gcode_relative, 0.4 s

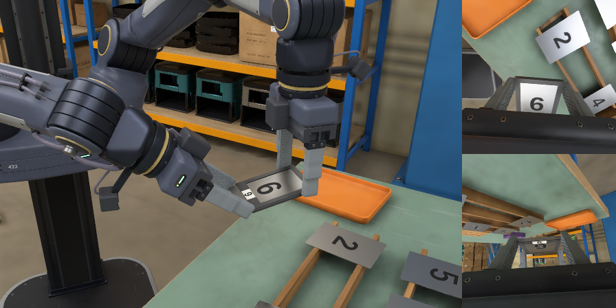R 635 236 113, 5 79 -61, -100 6 -1, 67. L 641 329 130, 0 0 -100, 100 -6 0, 73. Camera 1144 28 437, -84 33 -43, 37 93 0

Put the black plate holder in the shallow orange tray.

T1 G91 G1 X-0.1 Y-1.4 Z-0.5 A0.3 B0.4 C0.0 S86.6
T2 G91 G1 X0.0 Y-0.1 Z0.0 A0.0 B0.0 C0.0 S63.6
